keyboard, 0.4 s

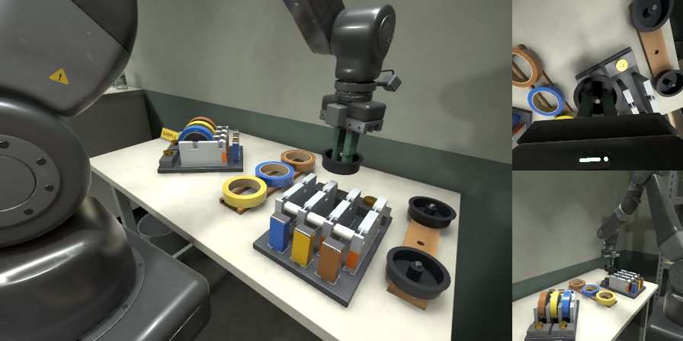R 177 205 443, 1 100 0, 45 0 -89, 16. Base. Camera 331, 0 46 89, 100 -1 0

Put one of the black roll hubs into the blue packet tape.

> a68 f1 w65 q28 x16
